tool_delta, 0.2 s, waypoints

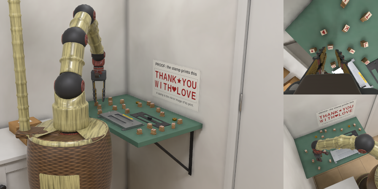R -262 651 2164, 0 100 -1, 100 0 3, 35. Camera 723, 0 28 96, 100 -1 0

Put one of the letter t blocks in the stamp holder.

R503500504500501500500
